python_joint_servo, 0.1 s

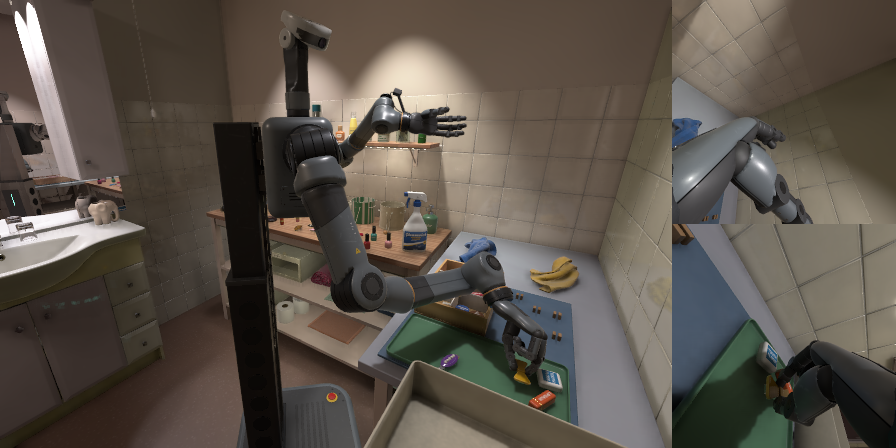R joints 10 29 -27 85 -21 -97 69, 499 -409 47, -30 -41 -86, 61 -78 15, 1, tips 15 35 123, 25 60 125, 6 44 71, -13 40 63. L joints 39 62 -10 137 -147 64 -21, 532 66 567, 59 -79 14, -79 -54 30, 96, tips 17 13 122, 29 -106 123, 6 -107 125, -18 -107 121. Torso joints 764. Base. Camera 32 -875 552, 13 94 -32, 99 -14 -1
right.servo_j([0.172, 0.503, -0.479, 1.485, -0.363, -1.691, 1.208])
right.gripper.move(0.001)
right.move_thumb(0.015, 0.035, 0.123)
right.move_index(0.025, 0.060, 0.125)
right.move_middle(0.006, 0.044, 0.071)
right.move_ring(-0.013, 0.040, 0.063)
left.servo_j([0.680, 1.089, -0.172, 2.396, -2.558, 1.113, -0.371])
left.gripper.move(0.096)
left.move_thumb(0.017, 0.013, 0.122)
left.move_index(0.029, -0.106, 0.123)
left.move_middle(0.006, -0.107, 0.125)
left.move_ring(-0.018, -0.107, 0.121)
torso.move(0.764)
base.move(0.000, 0.000, 0.000)

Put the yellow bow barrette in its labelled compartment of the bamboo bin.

right.servo_j([0.138, 0.549, -0.450, 1.635, -0.354, -1.716, 1.116])
right.gripper.move(0.000)
right.move_thumb(0.019, 0.049, 0.118)
right.move_index(0.024, 0.044, 0.119)
right.move_middle(0.006, 0.044, 0.068)
right.move_ring(-0.013, 0.040, 0.060)
left.servo_j([0.680, 1.089, -0.172, 2.398, -2.558, 1.115, -0.371])
